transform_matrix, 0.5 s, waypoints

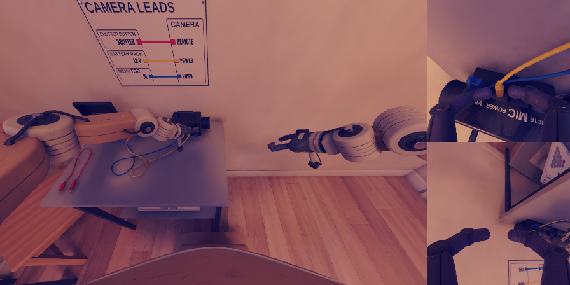R 450 -233 155, 61 35 -71, -50 86 0, 24, tips 0 -21 130, 0 20 131. L 607 122 36, 63 -24 -74, 0 95 -31, 21, tips 0 21 131, 0 -17 130. Base. Head 0 50. Camera 105 -1 564, 64 0 -77, 0 -100 0
right matrix: -0.613 -0.504 0.609 0.450 -0.359 0.864 0.353 -0.233 -0.704 -0.002 -0.710 0.155; gripper: 0.024; thumb: 0.000 -0.021 0.130; index: 0.000 0.020 0.131
left matrix: -0.780 -0.001 0.626 0.607 -0.192 0.952 -0.238 0.122 -0.596 -0.306 -0.743 0.036; gripper: 0.021; thumb: 0.000 0.021 0.131; index: 0.000 -0.017 0.130
base: 0.000 0.000 0.000
head: -0.002 0.873

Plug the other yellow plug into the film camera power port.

right matrix: -0.613 -0.504 0.609 0.450 -0.360 0.864 0.352 -0.233 -0.703 -0.003 -0.711 0.154; gripper: 0.025
left matrix: -0.779 -0.001 0.627 0.605 -0.193 0.952 -0.238 0.122 -0.596 -0.306 -0.742 0.040; gripper: 0.029; thumb: 0.000 0.021 0.130; index: 0.000 -0.026 0.131
